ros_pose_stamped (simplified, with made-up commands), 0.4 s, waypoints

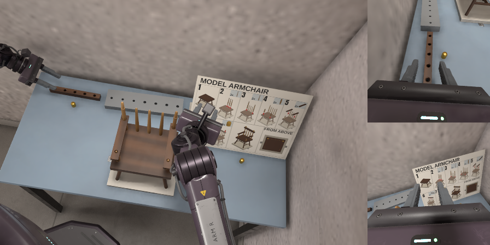R 656 -123 391, 82 22 -52, 26 -96 0, 38. L 531 476 75, 40 -71 -58, -87 -49 0, 46. Base. Camera 222 -270 1191, 40 20 -89, 61 -78 10
right_pose: {position: {x: 0.6560, y: -0.1228, z: 0.3910}, orientation: {x: -0.864, y: -0.117, z: -0.486, w: 0.064}}
right_gripper: {position: 0.0376}
left_pose: {position: {x: 0.5308, y: 0.4764, z: 0.0746}, orientation: {x: 0.766, y: -0.451, z: 0.396, w: 0.230}}
left_gripper: {position: 0.0456}
base: {forward: 0.0000, left: 0.0000, turn_left: 0.000}

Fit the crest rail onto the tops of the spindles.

right_pose: {position: {x: 0.6563, y: -0.1223, z: 0.3908}, orientation: {x: -0.864, y: -0.118, z: -0.486, w: 0.064}}
left_pose: {position: {x: 0.5432, y: 0.4529, z: 0.0286}, orientation: {x: 0.768, y: -0.447, z: 0.397, w: 0.229}}
base: {forward: 0.0000, left: -0.0001, turn_left: 0.000}
